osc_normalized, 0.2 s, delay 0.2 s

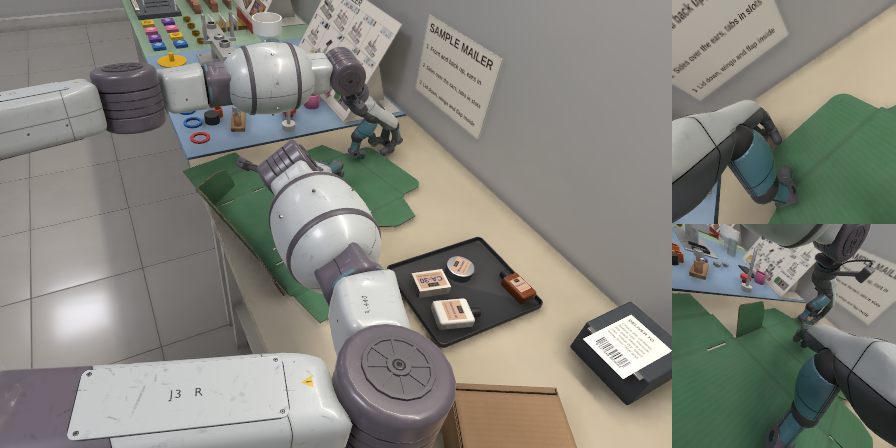R 808 0 5, 6 13 -99, 95 30 10, 119, tips 22 -45 130, 30 160 130, 5 160 132. L 1073 54 4, -11 3 -99, -95 28 12, 26, tips 24 -26 133, 25 -90 135, 9 -54 93. Base. Camera 285 -591 690, 53 51 -68, 73 -68 6

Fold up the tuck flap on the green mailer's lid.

[-0.010, 0.011, -0.074, -0.040, 0.105, 0.047, -1.00, 0.000, 0.000, 0.000, 0.000, 0.000, 0.000, 0.000, 0.000, 0.000, -0.011, 0.000, 0.000, 0.000, 0.000, 0.000, 0.56, 0.000, 0.000, 0.000, 0.000, 0.000, 0.000, 0.000, 0.000, 0.000, 0.000, 0.000, 0.000]
